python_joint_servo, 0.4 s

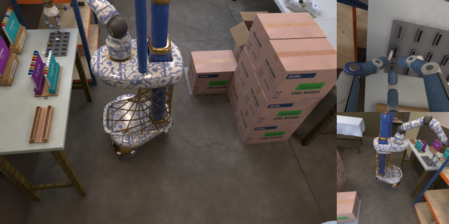R joints 45 52 6 76 -6 53 -109, 478 -377 828, -1 1 -100, 33 94 0, 20, tips 0 -18 147, 16 9 147, -15 9 147. Torso joints 513. Base. Camera -14 1177 1915, -12 -58 -80, -99 13 6
arm.servo_j([0.791, 0.916, 0.098, 1.320, -0.102, 0.925, -1.902])
arm.gripper.move(0.020)
arm.move_thumb(0.000, -0.018, 0.147)
arm.move_index(0.016, 0.009, 0.147)
arm.move_middle(-0.015, 0.009, 0.147)
torso.move(0.513)
base.move(0.000, 0.000, 0.000)

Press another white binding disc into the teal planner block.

arm.servo_j([0.792, 0.929, 0.096, 1.317, -0.105, 0.908, -1.903])
arm.move_middle(-0.016, 0.009, 0.147)
